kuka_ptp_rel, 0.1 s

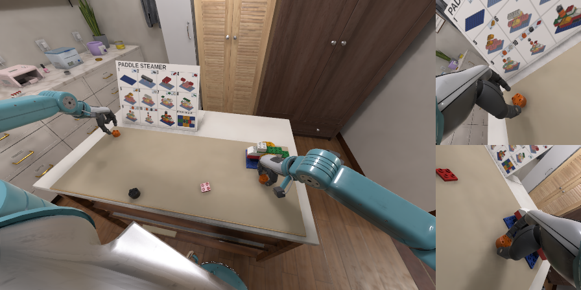R joints 68 25 -76 107 45 -65 31, 470 9 30, 0 0 -100, 67 74 0, 16, tips 15 25 125, 15 69 126, 6 43 74. L joints 98 97 -108 73 92 -36 5, 394 714 56, 0 0 -100, -89 -46 0, 27, tips 15 -18 124, 15 -76 125, 7 -44 74. Torso joints 281. Base. Head 27 47. Camera 150 36 496, 61 31 -73, 45 -89 0

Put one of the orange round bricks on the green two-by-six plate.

R: PTP_REL {A1 0.10, A2 0.01, A3 0.06, A4 0.08, A5 0.11, A6 -0.11, A7 0.02}
R: GRIP(0.6)
R: SET_thumb({thumb_x 0.9, thumb_y 8.3, thumb_z -2.4})
R: SET_index({index_x 1.4, index_y -8.3, index_z -2.9})
R: SET_middle({middle_x 0.1, middle_y -0.4, middle_z -2.2})
L: GRIP(26.6)
